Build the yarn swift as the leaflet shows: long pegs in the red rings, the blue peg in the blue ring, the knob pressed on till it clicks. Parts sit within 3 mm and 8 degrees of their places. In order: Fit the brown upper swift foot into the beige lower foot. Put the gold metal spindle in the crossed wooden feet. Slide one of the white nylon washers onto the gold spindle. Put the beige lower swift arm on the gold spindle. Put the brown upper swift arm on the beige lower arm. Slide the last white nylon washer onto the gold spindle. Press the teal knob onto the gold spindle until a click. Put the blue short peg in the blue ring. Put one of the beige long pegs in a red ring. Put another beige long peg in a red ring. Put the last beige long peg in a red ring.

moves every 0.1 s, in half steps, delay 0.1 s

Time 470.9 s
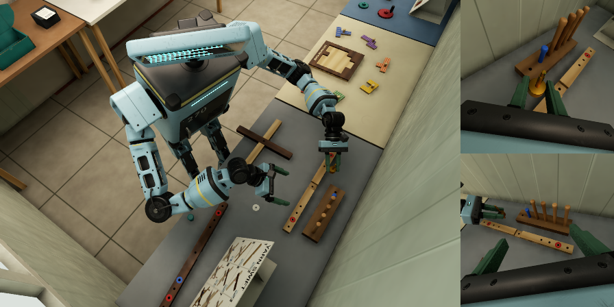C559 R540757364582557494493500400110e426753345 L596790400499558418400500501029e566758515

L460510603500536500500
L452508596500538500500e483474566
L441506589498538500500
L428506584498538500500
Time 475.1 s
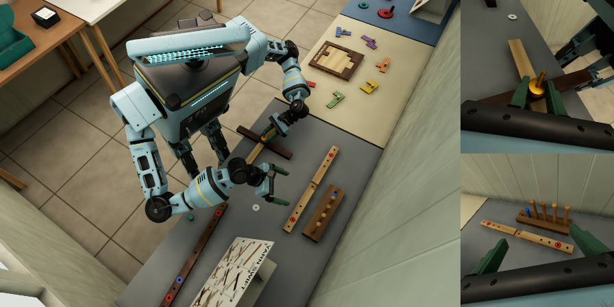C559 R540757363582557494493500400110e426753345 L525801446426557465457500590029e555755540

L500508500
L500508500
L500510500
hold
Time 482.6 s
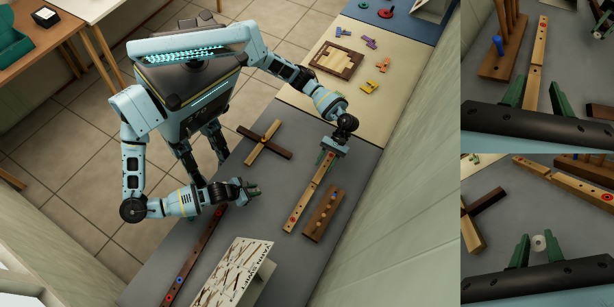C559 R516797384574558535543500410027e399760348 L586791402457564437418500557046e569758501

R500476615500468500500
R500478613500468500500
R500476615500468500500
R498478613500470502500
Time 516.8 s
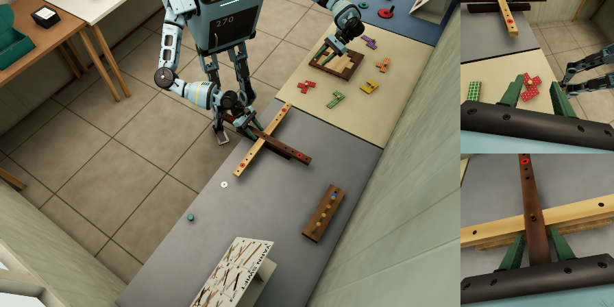C559 R520797451563565457443500418048e414754501 L599772543431565467456500590048e617744635

R496484502
R490464505
R483444510500498498500
R473438515500496498500
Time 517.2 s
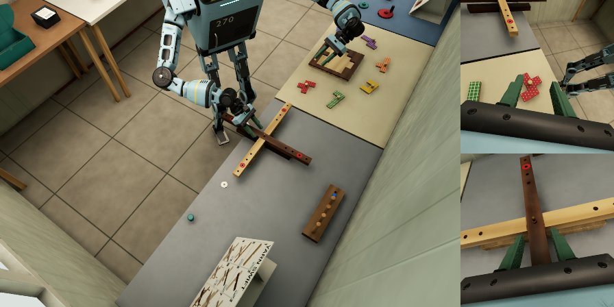C559 R519792452563565457443500418048e412753500 L599772543431565467456500590048e617744635

R460440518498492496500
R452448521497488494500e434462503
R456462519498488496500e442464504
R467472513498492496500
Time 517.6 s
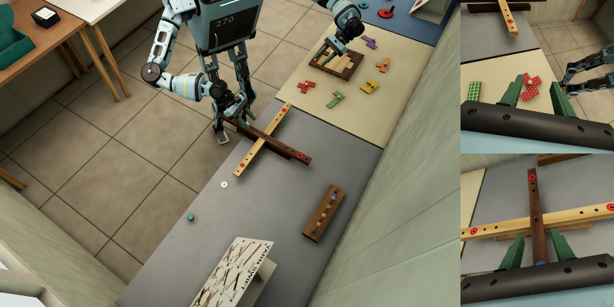C559 R510780456567562460449500414048e401746500 L599772543431565467456500590048e617744635

R483486510
hold
hold
hold
hold
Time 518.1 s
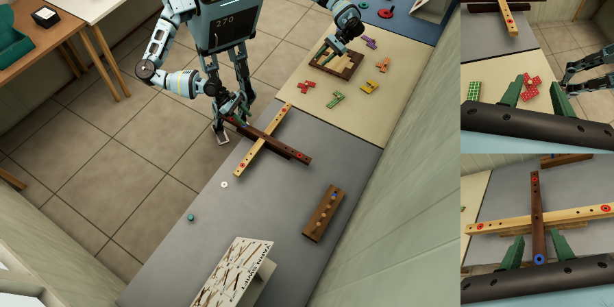C559 R507778458569561461451500413048e395743501 L599772543431565467456500590048e617744635

hold
B503497500
B508492500
B513486500
B519481500
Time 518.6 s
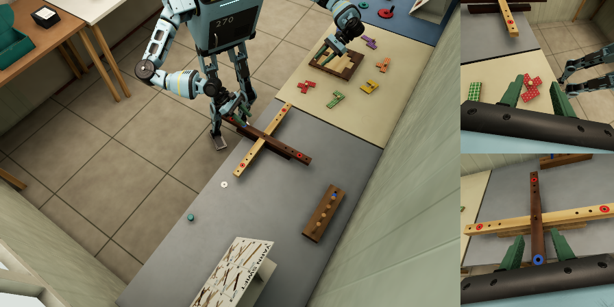C559 R507777456569561461451500413048e394743499 L599772541431565467456500590048e617744633

B523477500
B527473499
B531469499
B534466500
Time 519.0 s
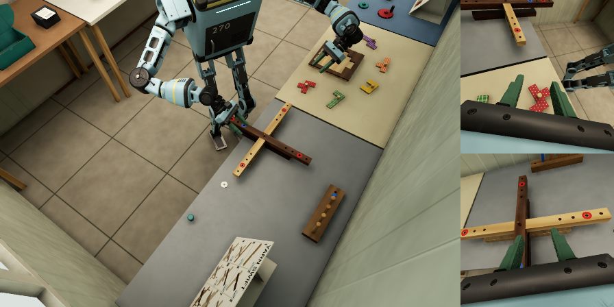C559 R502777443569561461451500413048e390743487 L594772528431565467456500590048e612744620

B535464500
B536464500
B536464499
B535465499
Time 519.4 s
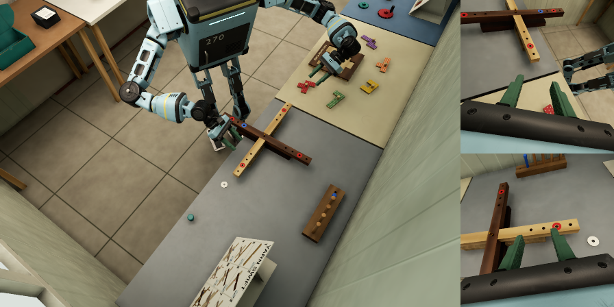C559 R494778423569561461451500413048e383743467 L587772508431565467457500590048e605744600

B533466500
B531469500
B528472500
B524477499
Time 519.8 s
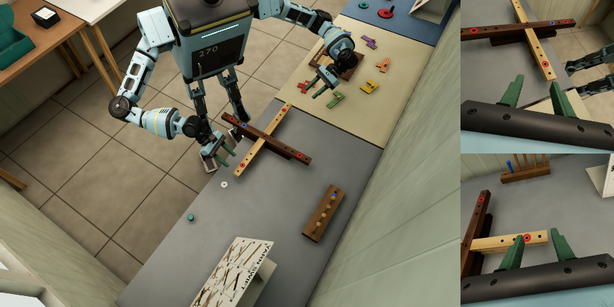C559 R487778403569561461451500413048e376743447 L580772488431565467457500590048e598744580

B519481500
B514486500
R500498502 B508492500
hold
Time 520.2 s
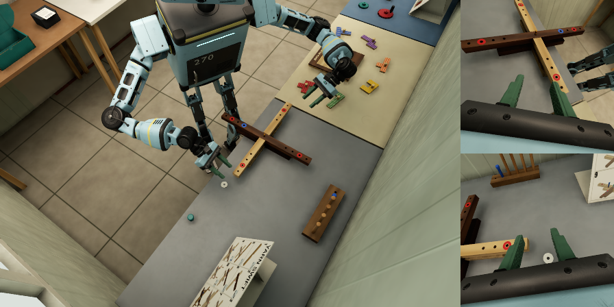C559 R483778391569561461451500413048e372743435 L576772476431565467457500590048e595744568

hold
hold
hold
hold
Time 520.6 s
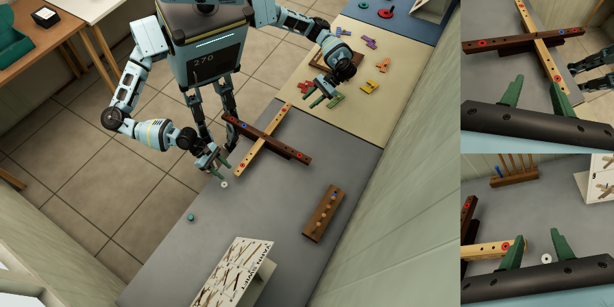C559 R483777391569561461451500413048e371743435 L576772476431565467457500590048e594744567

R486518503500498498494
R473534511498494498500
R457552517498490496500
R452558519498490496500
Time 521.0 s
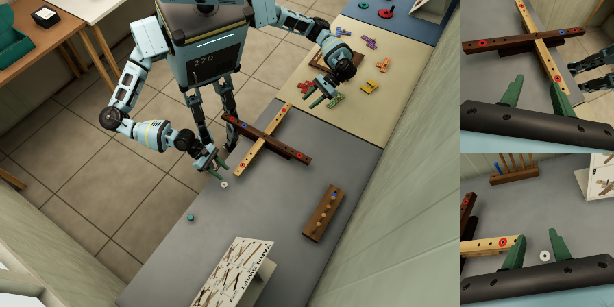C559 R480781392570560462452500412042e368743437 L576772475431565467457500590048e594744567

R455554517498492496500
R467542513500492496500
R481524506
R494508501
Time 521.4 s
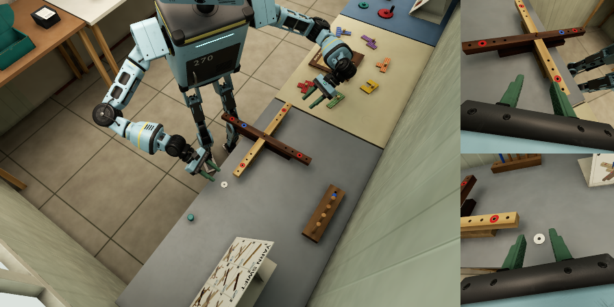C559 R471792395574557466458500409042e360743442 L575772475431565467457500590048e594744567

hold
hold
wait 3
R502500502
hold
